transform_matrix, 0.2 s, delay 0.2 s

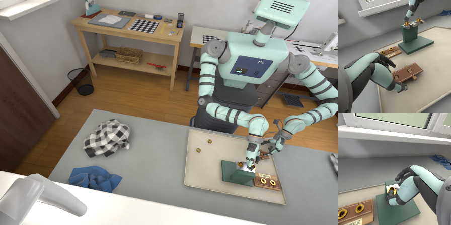R 613 26 897, 38 45 -81, 76 -65 0, 19, tips 13 18 90, 14 61 91, 5 37 62. L 454 156 815, 0 -50 -86, -100 0 0, 37, tips 12 -5 105, 13 -73 106, 5 -37 63. Base. Camera 947 -377 1558, -65 -4 -76, -16 98 9
right matrix: 0.522 0.764 0.380 0.613 0.617 -0.646 0.450 0.026 0.590 -0.001 -0.808 0.897; gripper: 0.019; thumb: 0.013 0.018 0.090; index: 0.014 0.061 0.091; middle: 0.005 0.037 0.062
left matrix: -0.002 -1.000 -0.001 0.454 -0.863 0.002 -0.504 0.156 0.504 0.000 -0.863 0.815; gripper: 0.037; thumb: 0.012 -0.005 0.105; index: 0.013 -0.073 0.106; middle: 0.005 -0.037 0.063
base: 0.000 0.000 0.000

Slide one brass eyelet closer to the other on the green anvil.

right matrix: 0.519 0.769 0.372 0.613 0.625 -0.639 0.449 0.027 0.583 0.000 -0.812 0.892; thumb: 0.013 0.017 0.090; index: 0.014 0.062 0.091; middle: 0.005 0.037 0.061
left matrix: -0.002 -1.000 -0.001 0.454 -0.864 0.002 -0.504 0.156 0.504 0.000 -0.864 0.815; middle: 0.005 -0.037 0.062
